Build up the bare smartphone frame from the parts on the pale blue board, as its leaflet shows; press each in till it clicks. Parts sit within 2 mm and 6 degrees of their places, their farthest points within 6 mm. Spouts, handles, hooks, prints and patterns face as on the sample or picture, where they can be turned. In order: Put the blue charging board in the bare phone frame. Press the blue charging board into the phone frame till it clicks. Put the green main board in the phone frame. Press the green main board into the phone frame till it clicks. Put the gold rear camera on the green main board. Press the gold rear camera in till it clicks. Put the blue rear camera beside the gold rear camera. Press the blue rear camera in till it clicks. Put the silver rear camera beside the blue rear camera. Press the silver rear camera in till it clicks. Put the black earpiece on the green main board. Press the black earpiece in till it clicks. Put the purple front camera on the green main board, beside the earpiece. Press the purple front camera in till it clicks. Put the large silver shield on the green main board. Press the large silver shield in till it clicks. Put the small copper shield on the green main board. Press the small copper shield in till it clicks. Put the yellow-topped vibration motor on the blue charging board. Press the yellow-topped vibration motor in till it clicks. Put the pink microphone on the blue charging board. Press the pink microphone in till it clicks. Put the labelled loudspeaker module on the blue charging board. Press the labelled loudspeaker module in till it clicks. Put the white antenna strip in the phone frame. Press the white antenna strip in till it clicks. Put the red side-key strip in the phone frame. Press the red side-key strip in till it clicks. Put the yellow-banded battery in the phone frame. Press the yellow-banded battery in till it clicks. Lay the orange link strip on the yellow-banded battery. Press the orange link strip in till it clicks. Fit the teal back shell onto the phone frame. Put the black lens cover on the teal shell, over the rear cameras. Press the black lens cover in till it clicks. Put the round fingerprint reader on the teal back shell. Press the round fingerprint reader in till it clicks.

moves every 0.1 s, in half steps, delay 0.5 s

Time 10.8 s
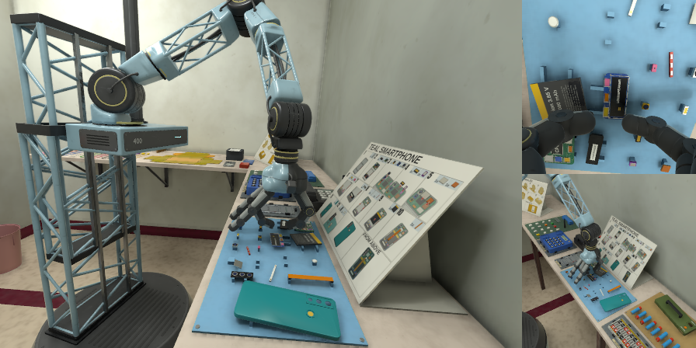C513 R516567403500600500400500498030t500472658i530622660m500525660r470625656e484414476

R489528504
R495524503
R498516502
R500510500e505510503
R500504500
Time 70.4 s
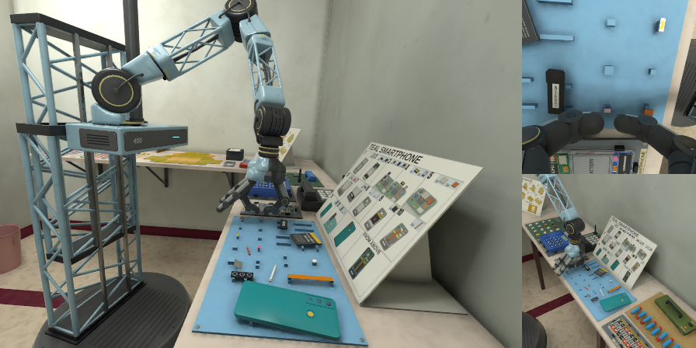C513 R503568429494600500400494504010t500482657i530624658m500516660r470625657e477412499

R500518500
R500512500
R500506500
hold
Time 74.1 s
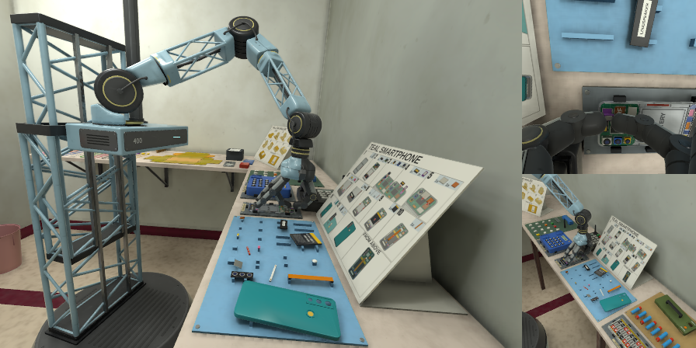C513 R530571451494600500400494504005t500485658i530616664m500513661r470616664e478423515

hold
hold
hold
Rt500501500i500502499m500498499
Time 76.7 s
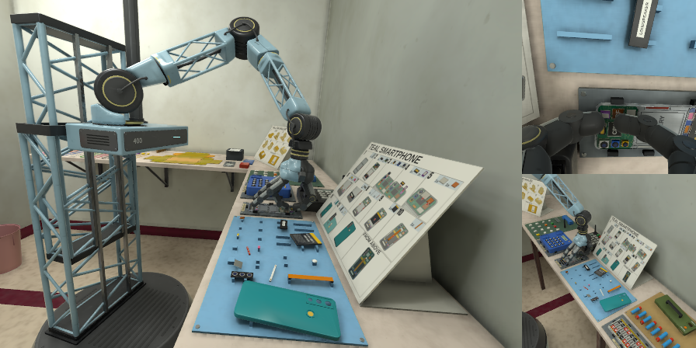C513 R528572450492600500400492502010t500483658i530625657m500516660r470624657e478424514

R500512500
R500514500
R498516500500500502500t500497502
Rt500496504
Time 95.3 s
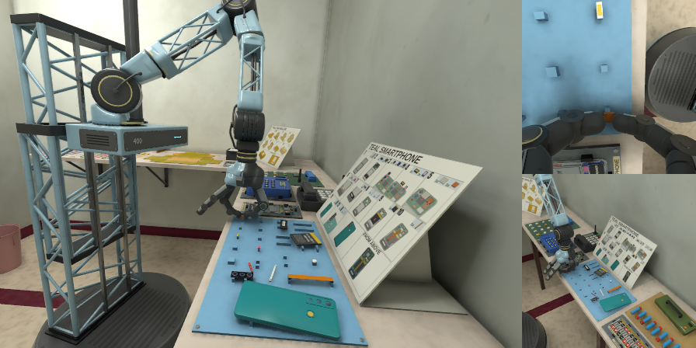C513 R489573430497600500401497514007t500484658i530625657m500514661r470625657e476409495

R500496500
R500488500
R505478503
R518468510t500501500m500498499r500499501
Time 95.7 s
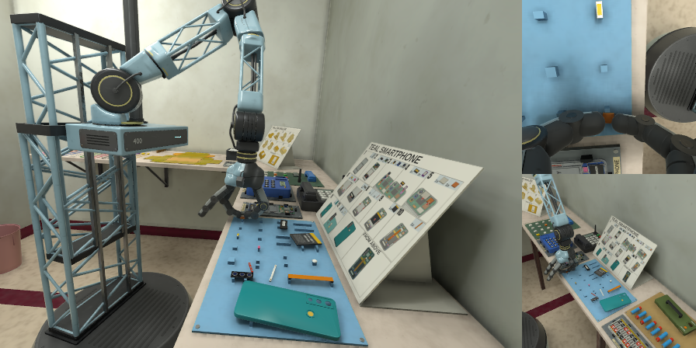C513 R489574430497600500401497514007t500483657i530618662m500513660r470618662e476409495

R538472523500496500500
R562486536500494500500e492512545
R580498546500494500500e501526551
R593502553500492500500e503532550
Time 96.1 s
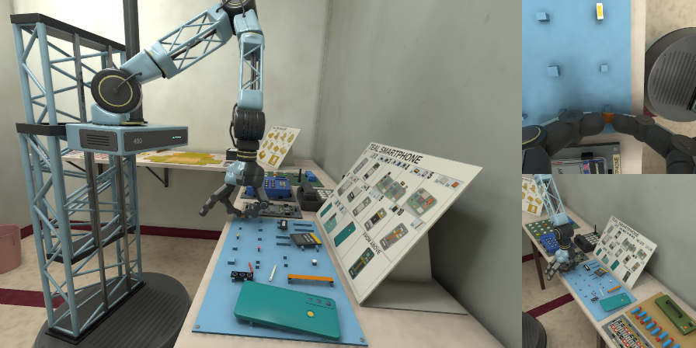C513 R489573430497600500401497514007t500483657i530616664m500513660r470617663e475408495

R591500553500492500500e505532544
R583500549500494500500e504528536
R569504540500494498500e507526524
R555510530500494498500
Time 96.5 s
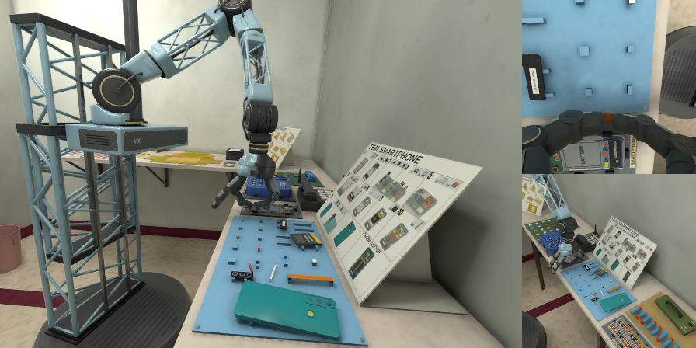C513 R499567436497600500401497512007t500483658i530616664m500513660r470616664e472407501

R535514518
R518512510
R505508503
hold
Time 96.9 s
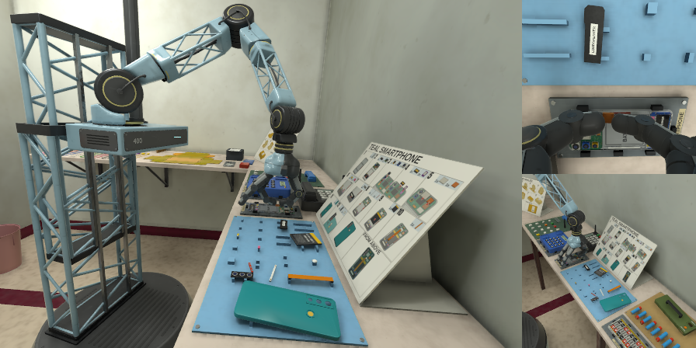C513 R517567446496600499400496507007t500483658i530616664m500513660r470616664e473414512

hold
hold
R498508498500498498500
R498516498
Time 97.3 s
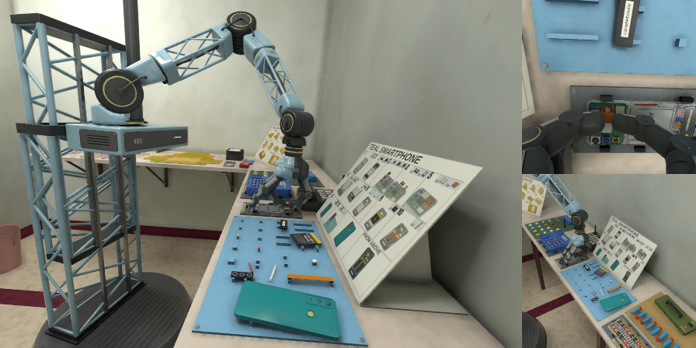C513 R525570451497600499400497504007t500483658i530616664m500513660r470616664e475419515

R498516500
R500510500
hold
hold
hold
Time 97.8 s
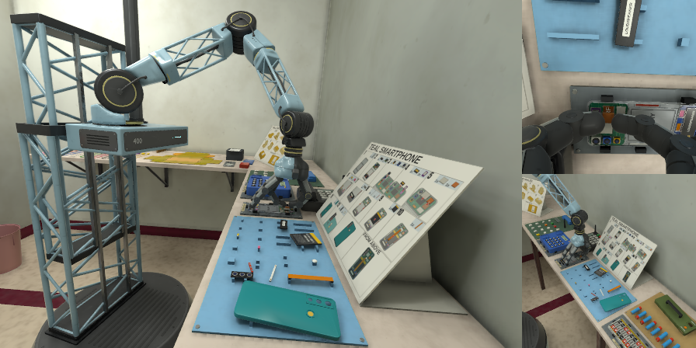C513 R526571451497600499400497504007t500483658i530616664m500513660r470616664e476419514

Rm500499500
Rt500499500m500501500
hold
Rt500498500m500502500
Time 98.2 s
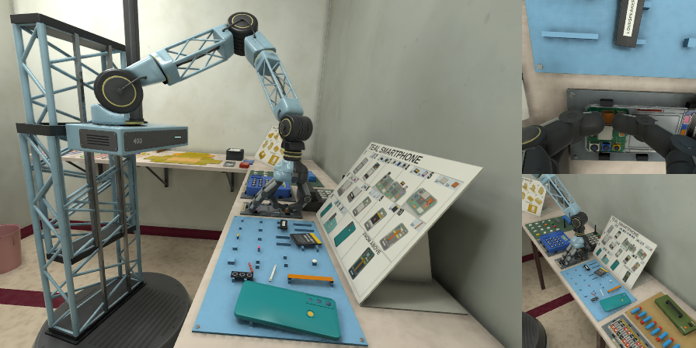C513 R525573450498600500400498504007t500483658i530616664m500513660r470616664e477420513

Rt500498500
Rt500498500
Rt500498500
hold
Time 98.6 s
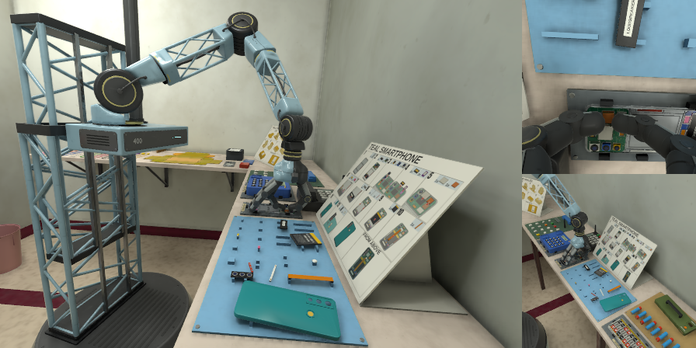C513 R525573450498600500400498504007t500483658i530616664m500513660r470616664e477420513

R500494500
R498490500
R494492501501498504500t500500501i500503498m500501500r500503498
R488498499500500508500t500501501i500506496r500506495
R482500500499500512500i500507495r500506495
R477500501501500515500t500501500i500505496r500505495
R484504500502500511500r500504497
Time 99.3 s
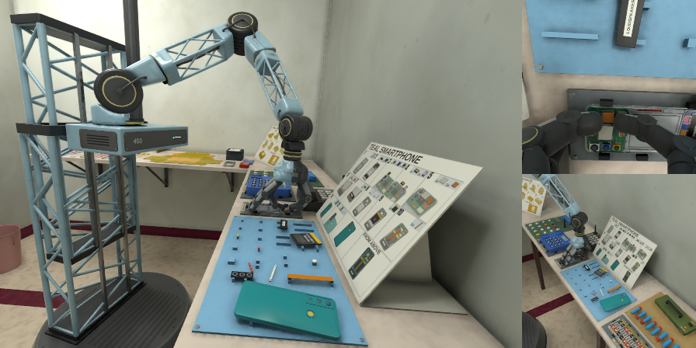C513 R525573450498600500400498503011t500481657i530616664m500515660r470616664e477420513

R494510499
R498512498i500501499
R500512500
R498514500
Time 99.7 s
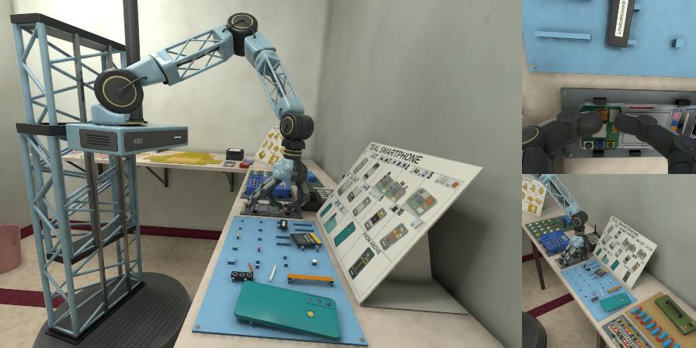C513 R523572451492600500400492503012t500481658i530622660m500516660r470620660e476421515

R498516500
Rt500498503i500502498
R496514499t500497504
hold
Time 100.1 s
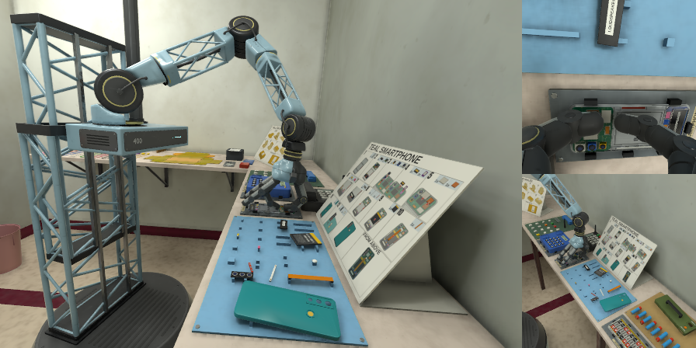C513 R521573451488599500401488503011t500482657i530624658m500516660r470625657e478423515

Rt500496505
R496510499t500498504i500502498m500498500
R496500499t500497503m500499499
R495486497t500499502i500500499m500498499r500498501
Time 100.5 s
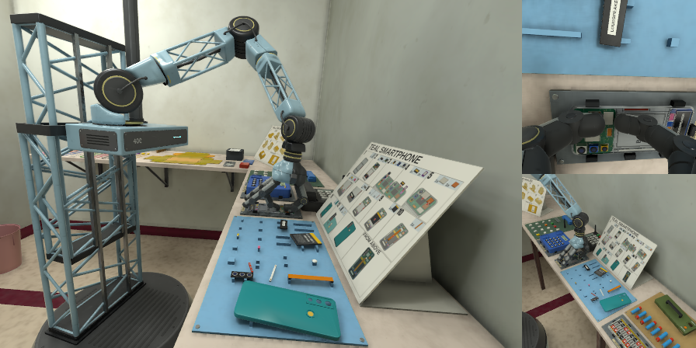C513 R521574451489599500401489503010t500483655i530623659m500516660r470624657e478423514

R489468485500500502500i500499501m500498499r500497503e489486504
R478456469r500496503
R461466442500500498500t500501500i500501499r500494505
R448482419501502496500t500500501i500505495m500501500r500503497
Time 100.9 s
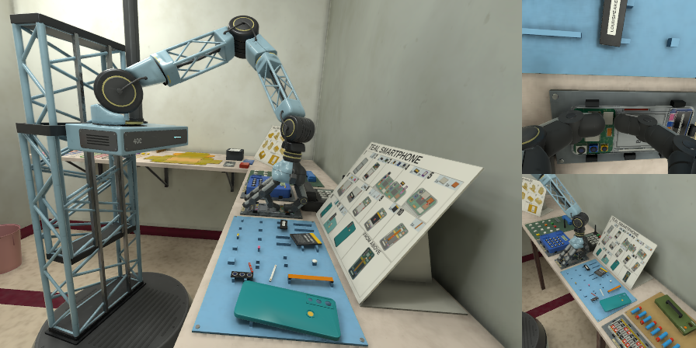C513 R521574451489599500401489503009t500483655i530623659m500516660r470624657e478423514

R441492403499502496500t500501500i500503497m500499500r500502498
R436496400499500496500i500499501r500500499
R434500400499500496500i500495504r500496503e515482423
R436500400499502496500t500501500i500502498m500500501r500504497e515486423
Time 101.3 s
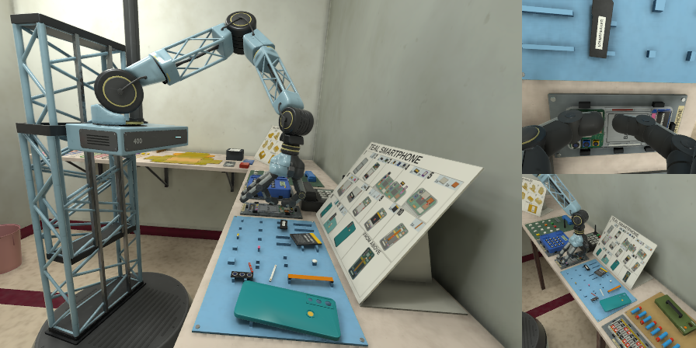C513 R517567446489599500401489503008t500482657i530620661m500514659r470621660e476419514

R442500410i500502498m500499500r500503498e512488425
R448500421498500498500t500501500i500505496m500501500r500504497e508490428
R459506436498500498500t500501500m500501500e509498441
R469512452e510504455
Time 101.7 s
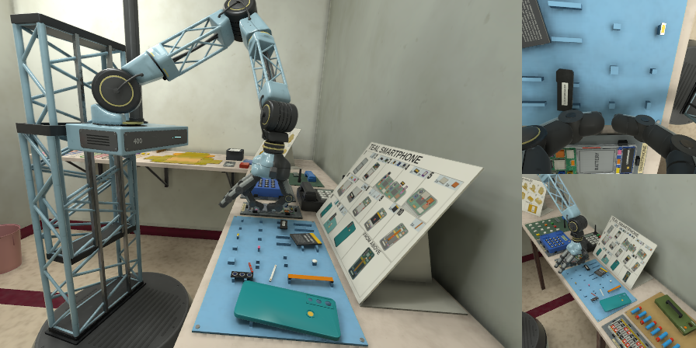C513 R504565425492600500400492503007t500483658i530622659m500513659r470620660e477412499

R481514473e510508472
R492512488500502500500e507508487
R498506498e505506497
hold
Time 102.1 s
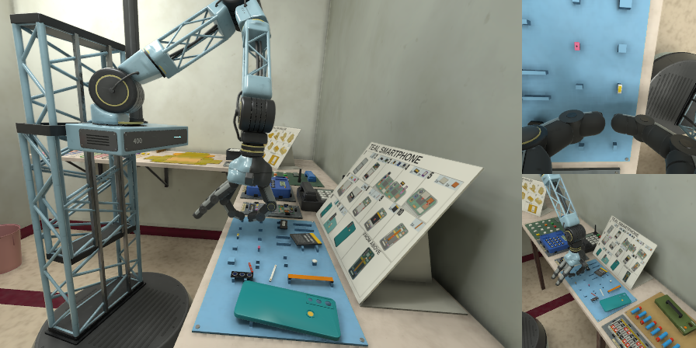C513 R491566407495600500400495504006t500483658i530624657m500513660r470624658e479408482

hold
hold
R500510500500498500500
R500520500
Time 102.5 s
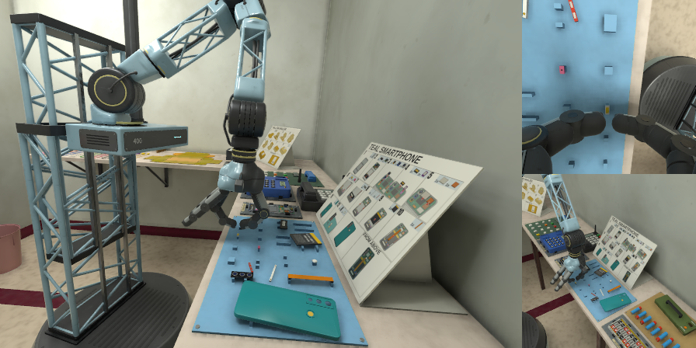C513 R488568401496600500400496505006t500484658i530625657m500514660r470624657e481410474

R500522500500498500500
R500516500
R500512500
R500508500
hold
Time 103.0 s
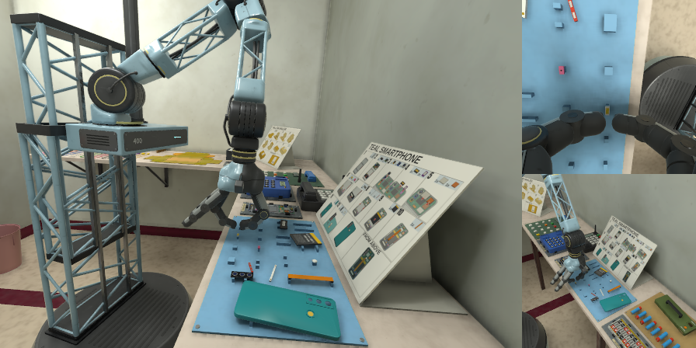C513 R488569402496600500400496504006t500484658i530625657m500514660r470624657e481410474

hold
Rt500501500m500499500
Rt500505500m500495500
hold
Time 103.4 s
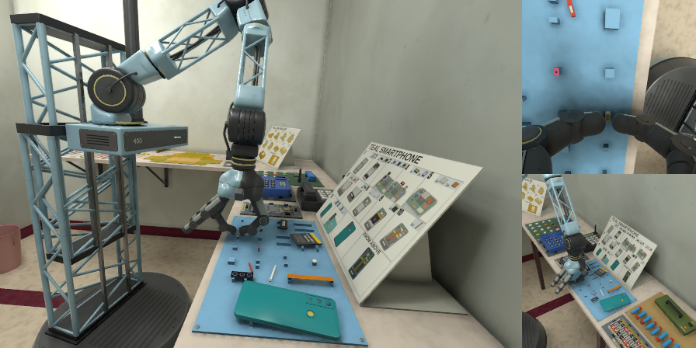C513 R488573402495600500400495503006t500484658i530625657m500514660r470624657e483413472

Rm500495500
Rt500504500m500496500
Rt500500499i500499501m500498499r500499501
Rt500500499i500497502r500496503
Ri500496503r500495504
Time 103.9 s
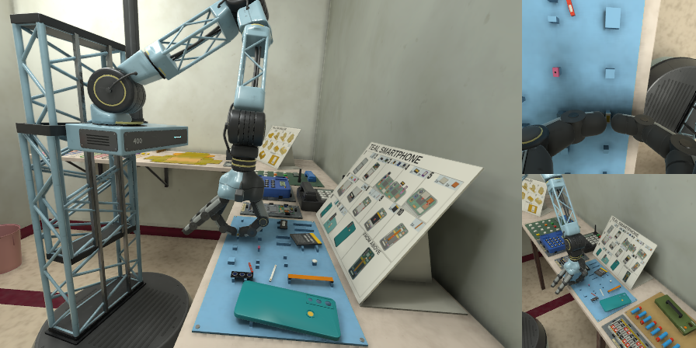C513 R488573402495600500400495503002t500486658i530625657m500511660r470624657e483413472

Rr500495504
Ri500495504m500498499r500496504
R500492500
R499482504
R502474519i500497502r500501499
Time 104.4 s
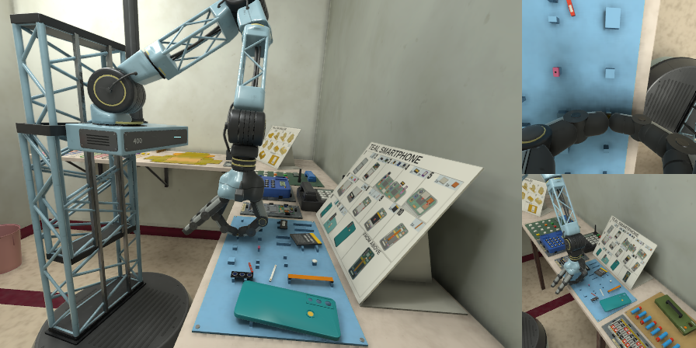C513 R488573402496600500400496503000t500487658i530623658m500510660r470623658e483413472

R508472541
R515482571e476482564
R518494596r500499500e475488578
R520500615e471490588
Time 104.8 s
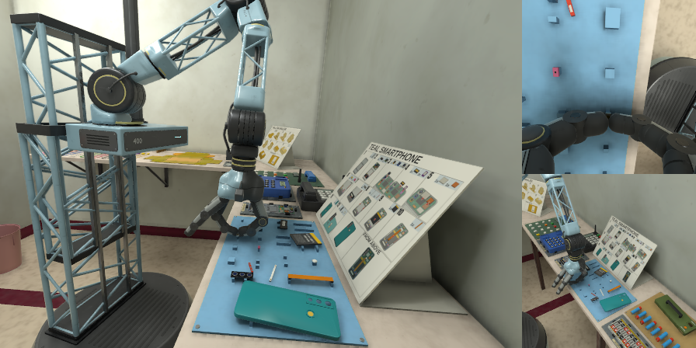C513 R488573402495600500400495503000t500487658i530619662m500509660r470619662e483412472

R522500624r500497502e466490591
R524500626e462492590
R522502624e458496587
R520502615502502500500e461498577
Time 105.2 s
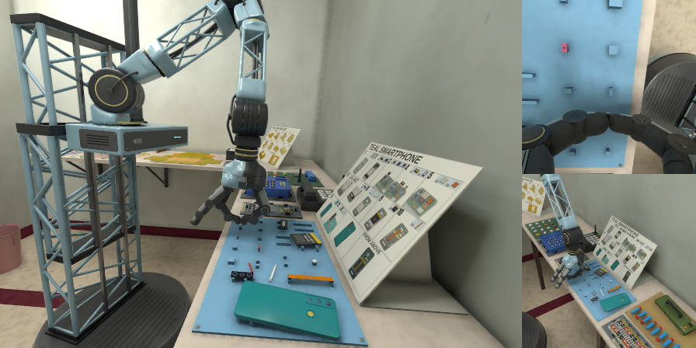C513 R489568408496600500400496504000t500487658i530615664m500509660r470618662e479408481

R517502602e465500566
R513506579
R510512557
R507514534
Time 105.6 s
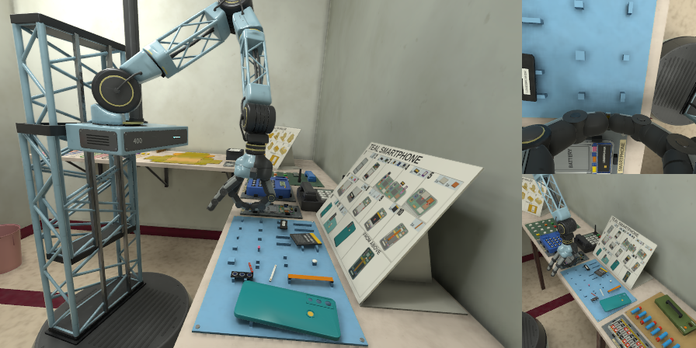C513 R495568436496600499400496503000t500487658i530615664m500509660r470616664e471406501

R503512515
hold
hold
R500500500
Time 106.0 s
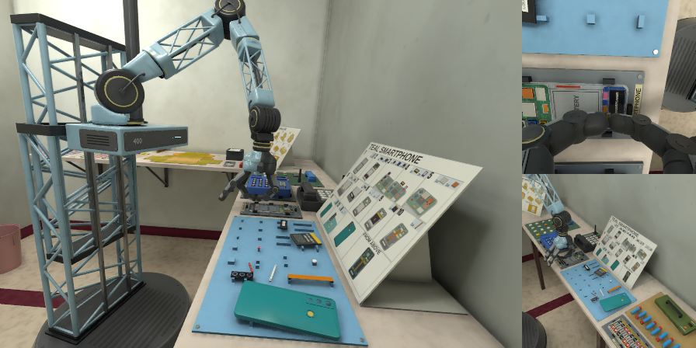C513 R499568458495600500400495505000t500487658i530615664m500509660r470615664e464406516

hold
hold
R498506498500498500500
R498514498500496500500
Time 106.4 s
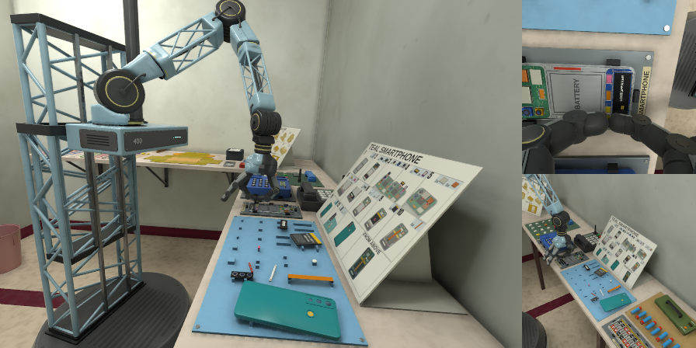C513 R500571463495600500400495504000t500487658i530615664m500509660r470615664e464408518

R500516498
R500510500
hold
hold
hold
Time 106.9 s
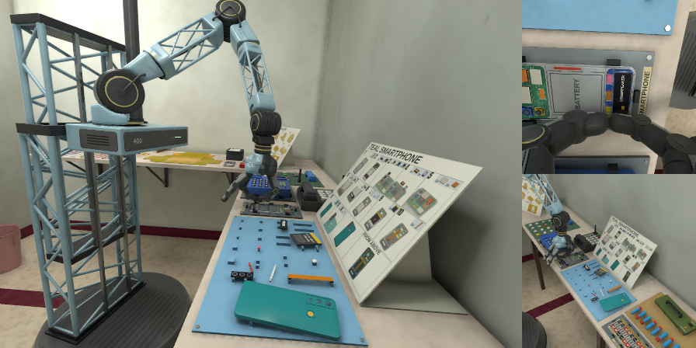C513 R500571463496600500400496504000t500487658i530615664m500509660r470615664e464408518

hold
Rm500499500
Rt500499500m500501500
hold
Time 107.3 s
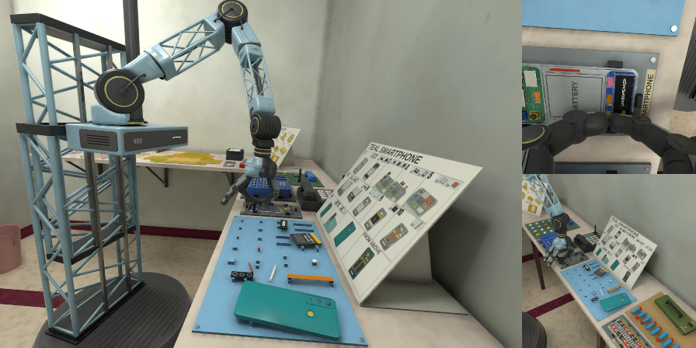C513 R500574463495600500400495503000t500487658i530615664m500509660r470615664e466409517

Rt500498500i500502499m500503500r500502499
Ri500505496m500503500r500505496
Ri500507495r500507495
Ri500506495r500506495
Ri500504496
Rr500502498
Ri500503497
R500494500i500503497r500501499
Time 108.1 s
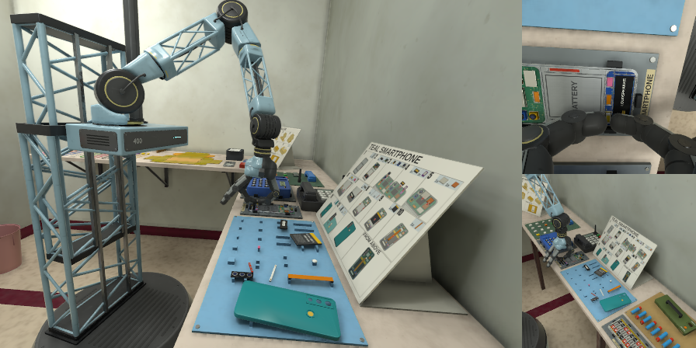C513 R500574463495600500400495503003t500485658i530618662m500512660r470618662e466409517

R498488500i500503497r500501499
R494490499499500504500
R488496499498500508500i500507494
R485498501500500510500
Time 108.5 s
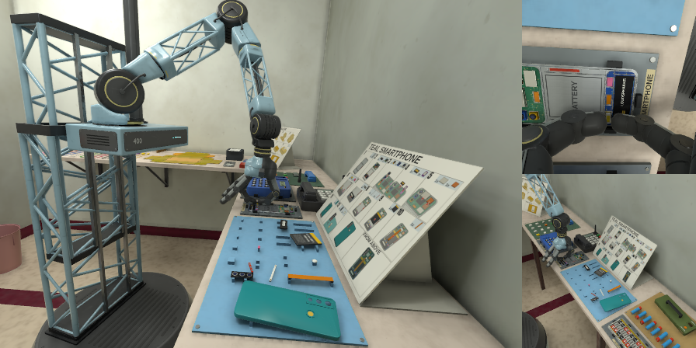C513 R500574463495600500400495503004t500485658i530619662m500513660r470623658e466409517

R484498500500500510500
R488504497501500506500
R496510499
R500510500
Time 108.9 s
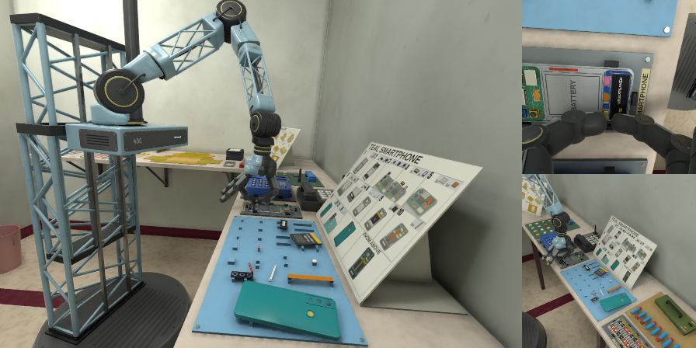C513 R499572463494600500400494503004t500485658i530617663m500513660r470624657e465409518

R500510500
R498514500
R498516500t500498502
hold
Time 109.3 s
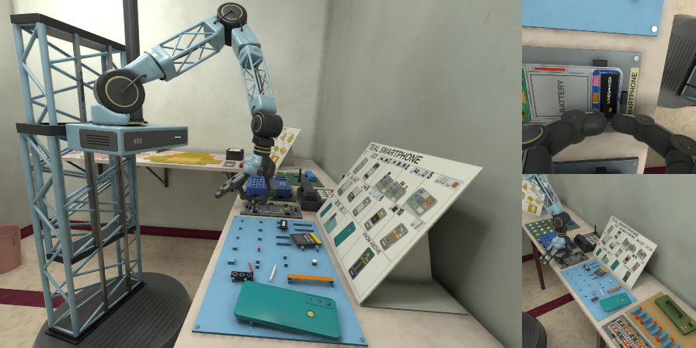C513 R496573463488599500401488503004t500485657i530624657m500513660r470624657e465411520

Rt500496505
Rt500496506
Rt500495507
R496508501
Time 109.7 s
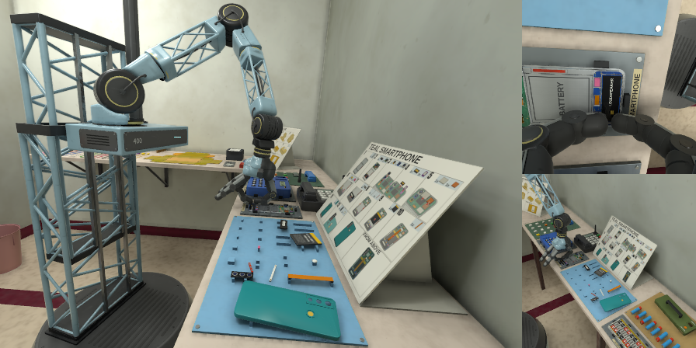C513 R496574463488599500401488503003t500487655i530625657m500513660r470624657e466412520

R496498501t500494507
R497484497t500494507
R500468482t500494506
R503456458500500500500t500498501e491480486
R506466424500500498500t500502497
R510484398500500498500t500503496
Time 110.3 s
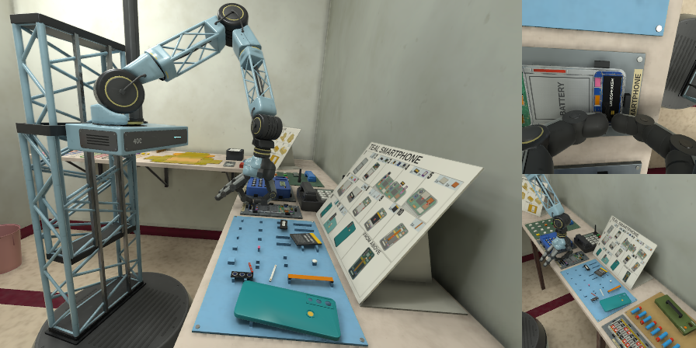C513 R496574463489599500401489503002t500487656i530625657m500513660r470624657e466411519

R512496380498500498500
R511498375499500496500
R511498375t500501499e545512416
R511500373499500496500e544516420
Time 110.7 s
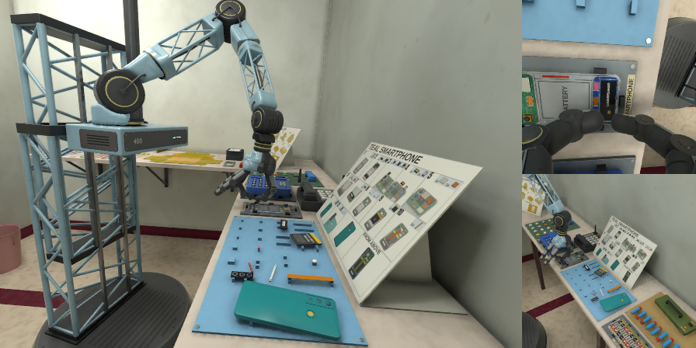C513 R496568459489599500401489503008t500481662i530625657m500513660r470624657e464408518

R513500376499500496500e539518416
R510500377499502496500e535518414
R508500387499502496500e528518420
R507500401499500496500e522516429
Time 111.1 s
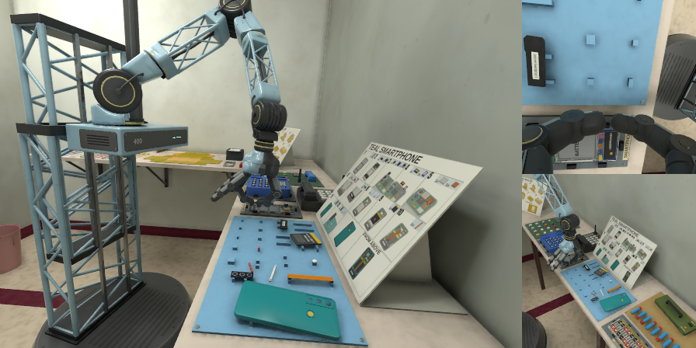C513 R498565434491600500400491502005t500484659i530625657m500513660r470624657e473408501

R507506422
R507510442498500498500
R503514466
R501512486
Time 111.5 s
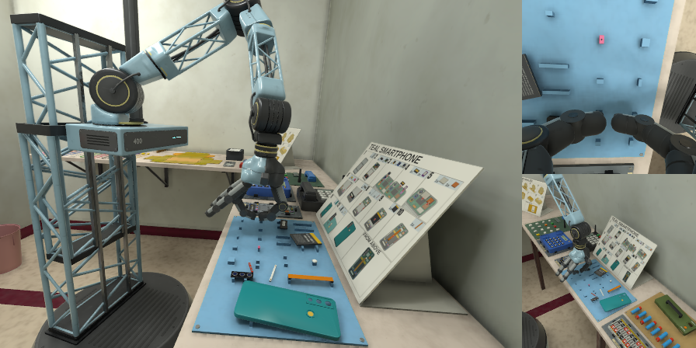C513 R500565407493600500400493503005t500485658i530625657m500513660r470624657e481412482

hold
hold
R500500500
hold
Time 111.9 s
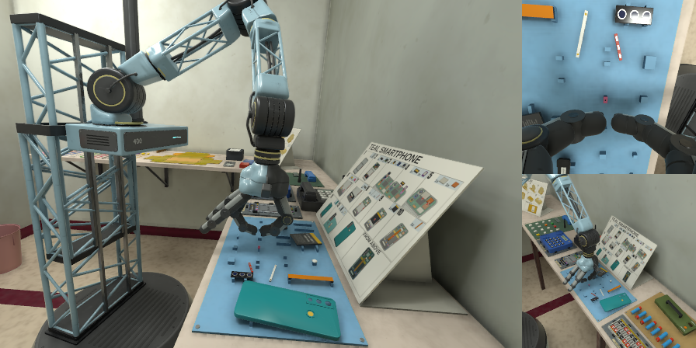C513 R502567389495600500400495503005t500485658i530625657m500513660r470624657e486416469

R500502500
R500510502
R502518502
R502520500
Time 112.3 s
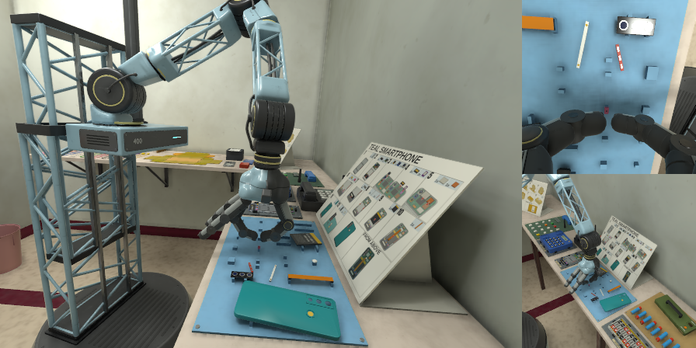C513 R502568387495600500400495503005t500485658i530625657m500513660r470624657e487417467

R500518500
R500514500500502498500
R500508500
R500502500500500500500
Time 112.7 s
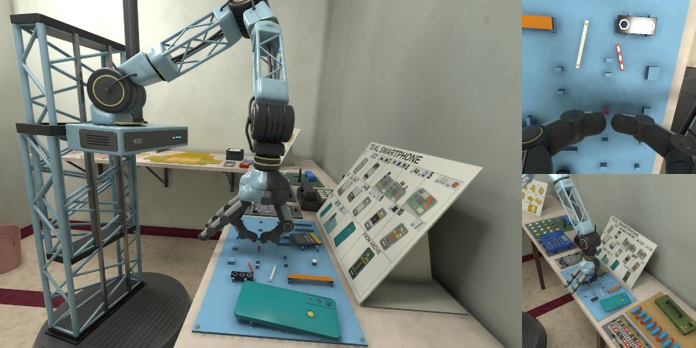C513 R502569387495600500400495503005t500485658i530625657m500513660r470624657e487418467

R500500500
hold
hold
Rt500503500m500496500
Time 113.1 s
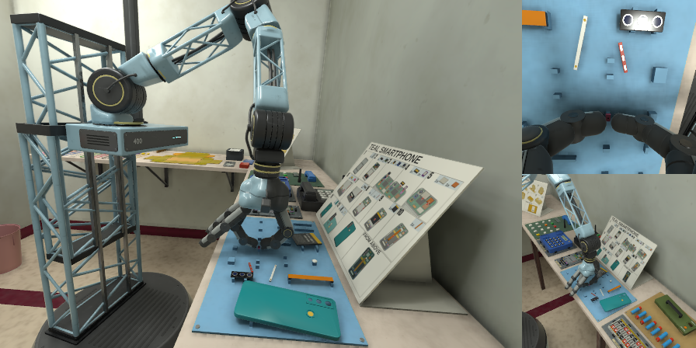C513 R502573387496600500400496503005t500485658i530625657m500513660r470624657e488420465

Rt500505500m500495500
Rm500495500
Rt500505500
Rt500500499i500499501m500498498r500498502
Ri500497502r500495504
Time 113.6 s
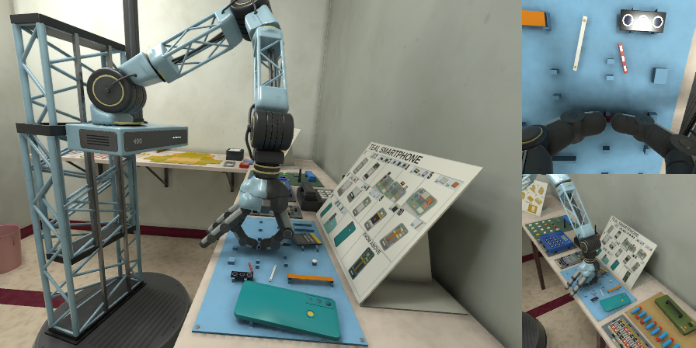C513 R502574387496600500400496503005t500485658i530625657m500513660r470624657e488420465

Ri500496503r500494505
Rt500501499i500497503m500497499r500494505
Ri500495504
R500496500i500495504r500497502
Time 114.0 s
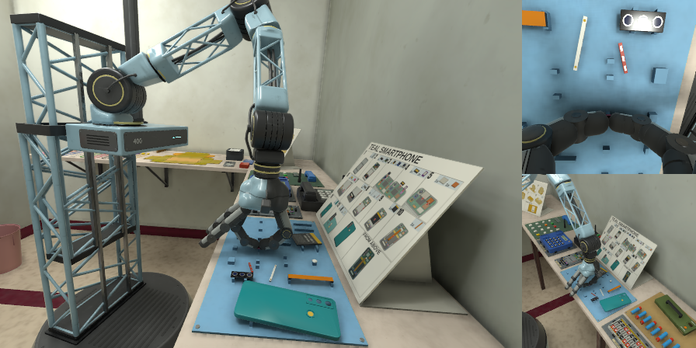C513 R502573387496600500400496503000t500488659i530625657m500510661r470624657e488420465

R500486500m500498499
R499476512
R497472530
R495478558e481476551
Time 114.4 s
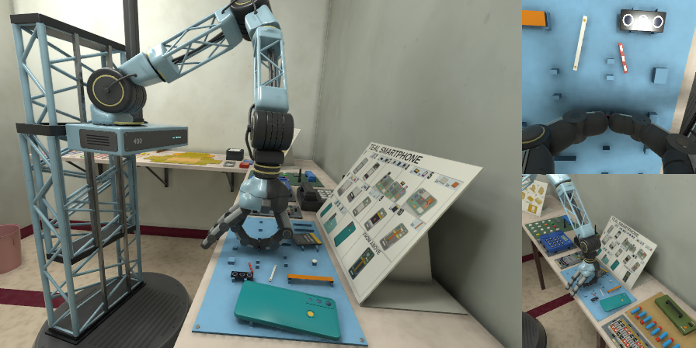C513 R502574387496600500400496503000t500487658i530621660m500509660r470619662e488420465

R495490587e479476569
R494498611e475476578
R495500626e467476585
R494500630e462478588
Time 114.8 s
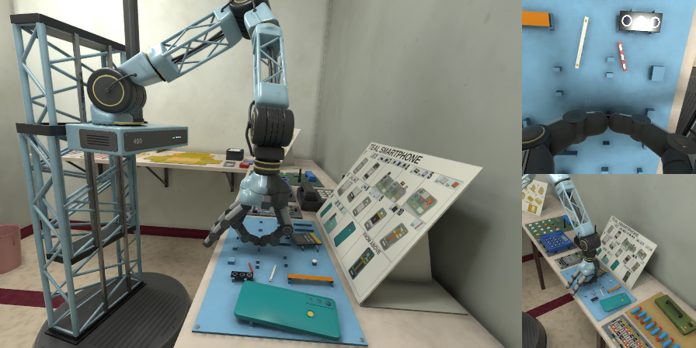C513 R502572388496600500400496503000t500487658i530617664m500509660r470616664e487418467

R494500632e458480587
R493500625e458482581
R494502613e459486573
R496504593e467492558
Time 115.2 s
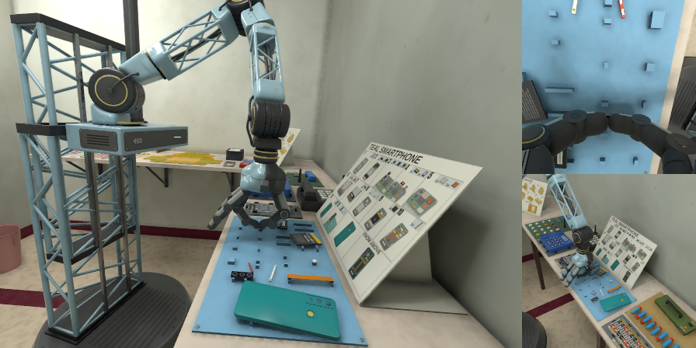C513 R502568403496600500400496504000t500487658i530616664m500509660r470616664e482412480

R496510573
R498514549
R499514524
R500510508
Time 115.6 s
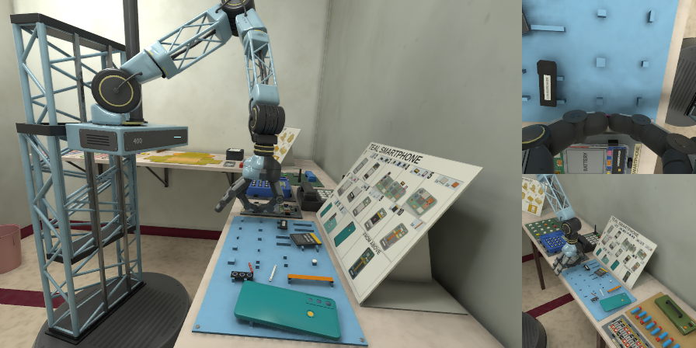C513 R501568431496600499400496503000t500487658i530616664m500509660r470616664e473408499

hold
hold
hold
R497508495
